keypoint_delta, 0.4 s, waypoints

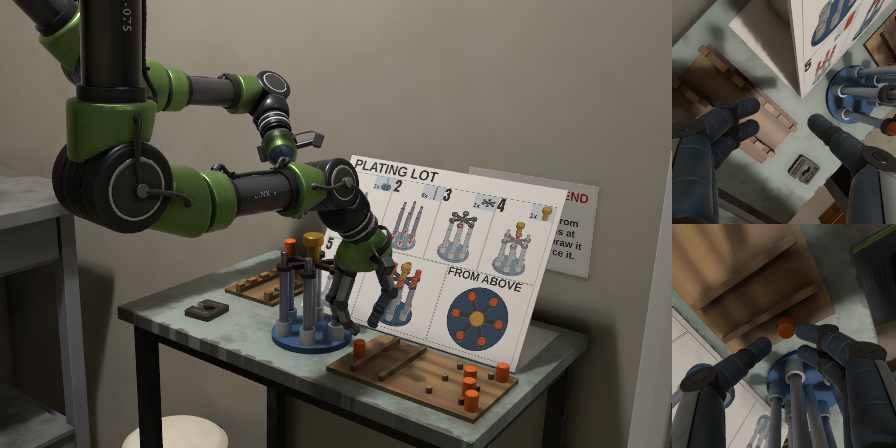R 53 480 1116, 0 100 0, -88 0 -48, 22, tips 0 -20 145, 12 19 146, -12 19 146. L -62 380 1401, 29 94 -18, 4 -20 -98, 44, tips 0 31 145, 12 -30 147, -12 -30 147. Camera 1389, 1 28 96, 100 -3 0

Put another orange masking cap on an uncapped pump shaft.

R500528501496499497503500501t500501500i500498500m500499500 L500500500500500500500500500t500500500i500500500m500500500
